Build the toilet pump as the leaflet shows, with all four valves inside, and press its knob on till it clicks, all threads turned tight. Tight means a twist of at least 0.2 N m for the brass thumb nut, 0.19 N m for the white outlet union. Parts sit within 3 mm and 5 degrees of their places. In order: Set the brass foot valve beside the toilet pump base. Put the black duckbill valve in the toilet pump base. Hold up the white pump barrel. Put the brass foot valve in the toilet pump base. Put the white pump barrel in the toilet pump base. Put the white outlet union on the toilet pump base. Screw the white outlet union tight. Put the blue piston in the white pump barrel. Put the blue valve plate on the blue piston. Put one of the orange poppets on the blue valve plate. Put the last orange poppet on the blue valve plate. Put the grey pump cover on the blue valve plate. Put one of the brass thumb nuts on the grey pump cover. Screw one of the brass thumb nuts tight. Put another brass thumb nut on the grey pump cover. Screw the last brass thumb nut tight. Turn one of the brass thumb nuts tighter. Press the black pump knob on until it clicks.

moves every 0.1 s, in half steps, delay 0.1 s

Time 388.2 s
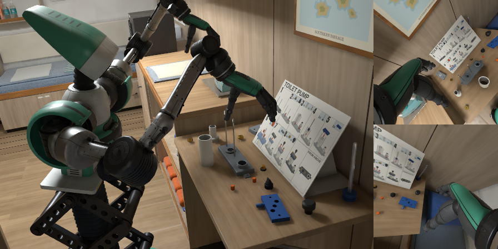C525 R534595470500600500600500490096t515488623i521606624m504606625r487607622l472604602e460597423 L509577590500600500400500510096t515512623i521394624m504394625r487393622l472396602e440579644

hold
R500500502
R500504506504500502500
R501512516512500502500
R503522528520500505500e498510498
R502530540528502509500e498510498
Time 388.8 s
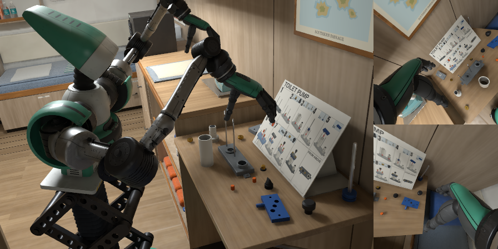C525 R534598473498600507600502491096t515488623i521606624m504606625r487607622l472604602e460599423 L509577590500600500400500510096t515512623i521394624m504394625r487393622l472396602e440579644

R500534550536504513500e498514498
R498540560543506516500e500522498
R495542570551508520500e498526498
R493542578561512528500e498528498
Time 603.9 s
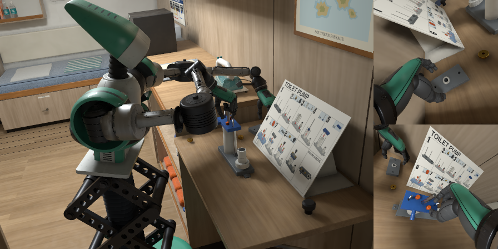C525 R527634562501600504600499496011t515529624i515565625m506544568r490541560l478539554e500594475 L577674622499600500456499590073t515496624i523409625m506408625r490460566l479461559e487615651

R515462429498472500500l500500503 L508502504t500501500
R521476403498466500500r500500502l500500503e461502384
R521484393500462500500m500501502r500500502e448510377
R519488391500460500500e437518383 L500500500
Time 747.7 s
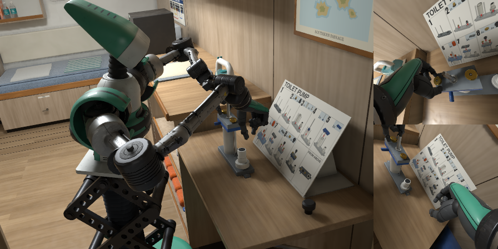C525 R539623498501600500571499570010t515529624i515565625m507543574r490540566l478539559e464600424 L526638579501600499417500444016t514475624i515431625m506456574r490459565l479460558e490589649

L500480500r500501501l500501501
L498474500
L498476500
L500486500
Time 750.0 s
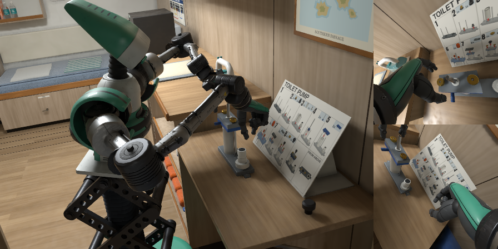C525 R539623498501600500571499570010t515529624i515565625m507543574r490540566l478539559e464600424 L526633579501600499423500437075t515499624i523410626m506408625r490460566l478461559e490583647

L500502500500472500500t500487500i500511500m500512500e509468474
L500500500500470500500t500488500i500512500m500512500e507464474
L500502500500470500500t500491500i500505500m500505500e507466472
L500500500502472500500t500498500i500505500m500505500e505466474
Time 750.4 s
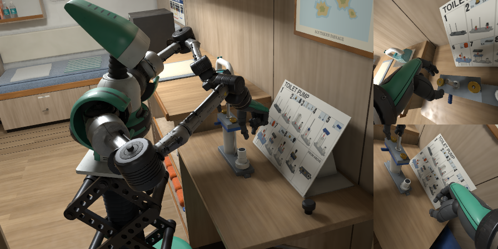C525 R539623498501600500571499570010t515529624i515565625m507543574r490540566l478539559e464600424 L526634579501600499436500423045t515483624i523424626m506423625r490460566l478461559e492576642

L500502500502474500500t500498500e503466474
L500502500500478500500e501470474
L500506500500484500500t500493499i500504499m500504499r500500498l501500499e499474482
L500510502500488500500t500499500i500501500m500501500r499500500l501500501
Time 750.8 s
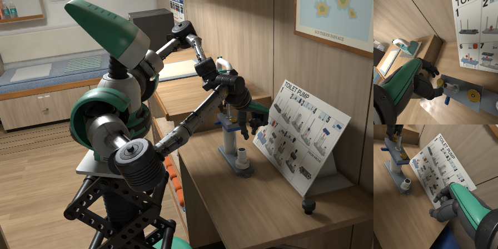C525 R539623498501600500571499570010t515529624i515565625m507543574r490540566l478539559e464600424 L527635579501600500453500412036t515479624i523429626m506428625r490460566l478461559e492569636

L498514502i500499500r500500501e500490490
L500514500t500502500r500500501l500500501e498488492
L500510500m500499500e496486492
Le496488494
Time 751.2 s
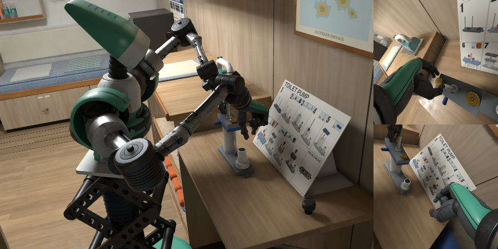C525 R539623498501600500571499570010t515529624i515565625m507543574r490540566l478539559e464600424 L527637579501600500456501410034t515478624i523429625m506429625r490460566l479461560e492566634

hold
hold
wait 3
Lt500495500i500506500m500506500
L498500498t500490500i500511500m500511500
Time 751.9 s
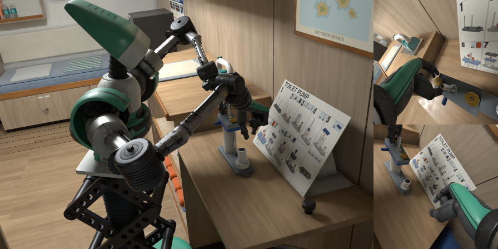C525 R539623498501600500571499570010t515529624i515565625m507543574r490540566l478539559e464600424 L527638579501600500456501410034t515478624i523429625m506429625r490460566l479461560e492565634

Lt500489500i500512500m500512500
L500500500500502500500t500490501i500506500m500505500
Lt500497499i500504499m500502499
Lt502484495i499509497m499508496r500500498l500500498
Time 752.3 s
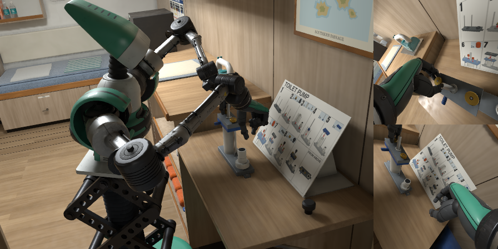C525 R539623498501600500571499570010t515529624i515565625m507543574r490540566l478539559e464600424 L527638579501600500455501411019t515471626i524437626m507438626r490460566l479461560e492565634

L500502500500502500500t503473488i498514494m499513493r500500497
Lt504469487i497516494m499515493r500500497l501500497
Lt504468486i497517493m499516493r500500497
L500498500500504500500i497517494r500500497l501499497
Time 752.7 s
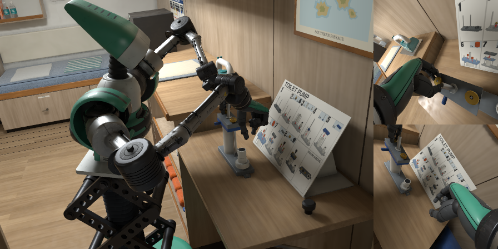C525 R539623498501600500571499570010t515529624i515565625m507543574r490540566l478539559e464600424 L526638579501600500454500411016t515470624i524439625m506439625r490460564l479461557e492566634

L500498500500512500500r500500497
L500500502500522500500r500500497l500500498
L500500502500528500500r500500497l500500498
L500500502500530500500
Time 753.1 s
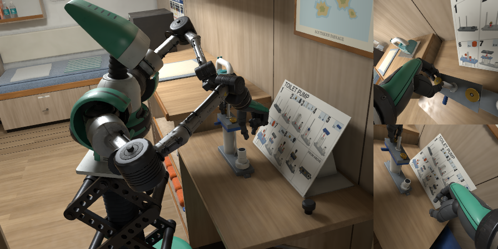C525 R539623498501600500571499570010t515529624i515565625m507543574r490540566l478539559e464600424 L526638579501600500445501416015t516470624i524439626m504440625r490460560l479460554e490566637

L500500500500530500500t501469486r500499498l500499498
L500500500500530500500e483500521
L500500500500530500500
L500500500500530500500t499469487i496518493m501513494r499499499l500499499
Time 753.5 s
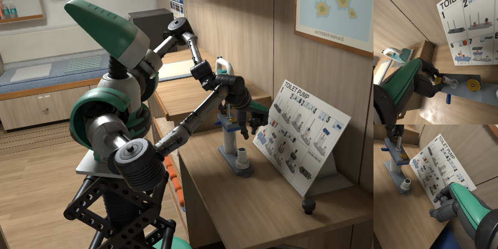C525 R539623498501600500571499570010t515529624i515565625m507543574r490540566l478539559e464600424 L526638579501600500429501429015t518469624i524438626m504441625r491459558l479459552e487567641

L502500500500530500500
L502500500500530500500
L500500500500530500500t497469487r500499499
L500500500500530500500
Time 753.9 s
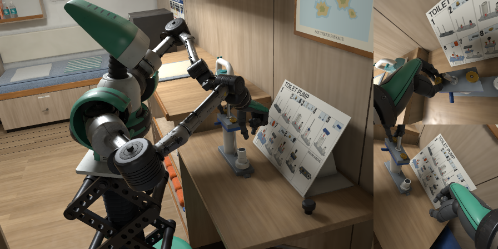C525 R539623498501600500571499570010t515529624i515565625m507543574r490540566l478539559e464600424 L526638579501600500418501443015t519470624i522438626m505441625r490459557l478458551e485569645

L500500498500532500500
L500500498500530500500
L500500498500522500500
L500500498500516500500t495469487r500499499
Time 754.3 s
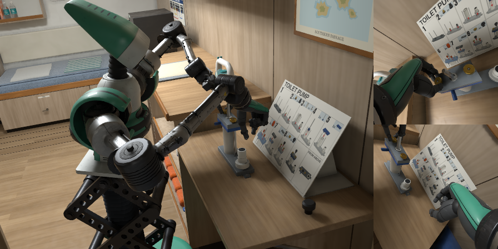C525 R539623498501600500571499570010t515529624i515565625m507543574r490540566l478539559e464600424 L527638579501600500407501463015t519470624i522438626m505441625r490458556l478458551e481572651

L500500498500512500500e490502510
L500500498500510500500
L500500498500510500500
L500500498500512500500t495469487m501513494
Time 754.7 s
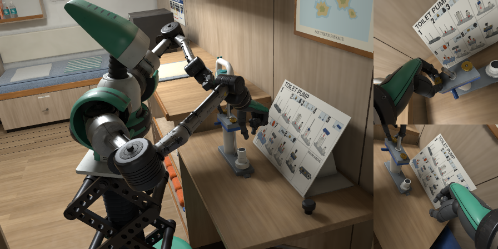C525 R539623498501600500571499570010t515529624i515565625m507543574r490540566l478539559e464600424 L527638579501600501405501470015t518470624i522438626m505441625r490457556l478458551e479573653

L500500500500512500500
L500500498500510500500
L500500498500510500500t494469486i499518493m499513494
L500500498498512500500
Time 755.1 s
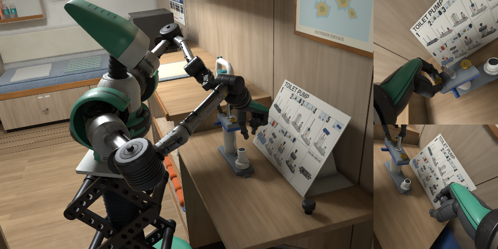C525 R539623498501600500571499570010t515529624i515565625m507543574r490540566l478539559e464600424 L527638579501600501403501477016t517470624i522438626m507440625r490457556l478458551e477575654

L500500498498512500500
L500500498500510500500
L500500498500510500500
L500500500500512500500
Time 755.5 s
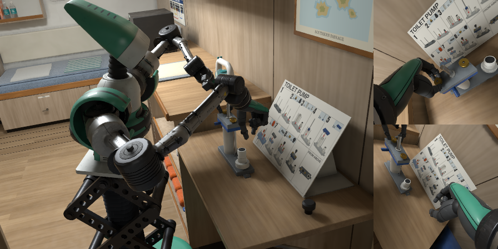C525 R539623498501600500571499570010t515529624i515565625m507543574r490540566l478539559e464600424 L527638579501600500401501483015t515470624i525439625m506440625r490457556l478458551e476576656

L500500500500512500500
L500500500500510500500
L500500500500510500500
L500500500500512500500
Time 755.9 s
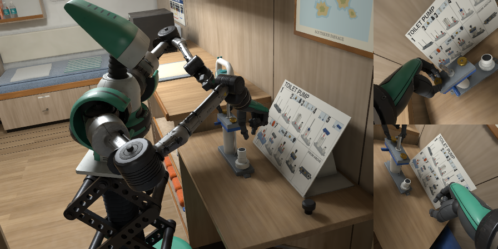C525 R539623498501600500571499570010t515529624i515565625m507543574r490540566l478539559e464600424 L527638579502600500401502490015t515470624i526440625m505440626r490457556l478458551e475577657

L500500500500512500500
L500500500500512500500
L500500500500512500500t497469487m500515493
L500500500500512502500
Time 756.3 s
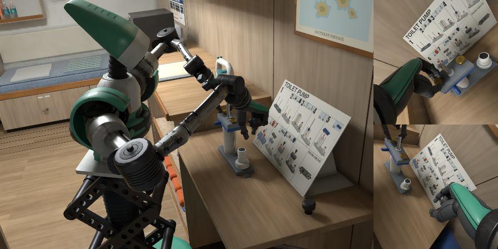C525 R539623498501600500571499570010t515529624i515565625m507543574r490540566l478539559e464600424 L526638579502600500400502497015t515469624i526440625m505440626r490457556l478458551e473579659

L500500500500512502500
L500500500500510500500
L500500500500510500500
L500500498498512500500
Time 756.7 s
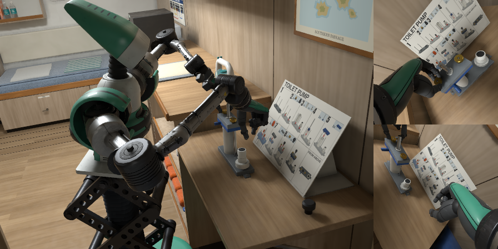C525 R539623498501600500571499570010t515529624i515565625m507543574r490540566l478539559e464600424 L526638579501600501400501504015t516469624i526440625m505440626r490457556l478458551e471581660

L500500498498512500500
L500500500500512500500
L500500500500512500500
L500500498500514500500
